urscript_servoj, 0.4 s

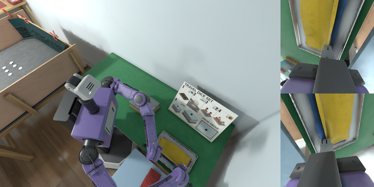R joints 77 48 96 80 -67 -78 -94, 621 -228 41, 20 29 -93, 53 77 35, 2. L joints 101 -21 63 63 -49 -100 77, 465 -123 40, 19 30 -94, -53 -77 -35, 2. Torso joints 678. Base. Camera 403 -335 1146, -10 53 -84, 99 11 -4
servoj([1.3434, 0.8351, 1.6822, 1.3996, -1.1705, -1.3666, -1.6347]) # right
rq_move(250) # right
servoj([1.7578, -0.3714, 1.0977, 1.0957, -0.8596, -1.7424, 1.3389]) # left
rq_move(249) # left
set_torso([0.678])
set_base([0.000, 0.000, 0.0000])

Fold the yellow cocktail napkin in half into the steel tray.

servoj([1.3448, 0.8457, 1.6760, 1.4070, -1.1749, -1.3704, -1.6344]) # right
rq_move(244) # right
servoj([1.7540, -0.3894, 1.0950, 1.0815, -0.8540, -1.7435, 1.3428]) # left
rq_move(244) # left
set_base([0.000, 0.000, 0.0002])
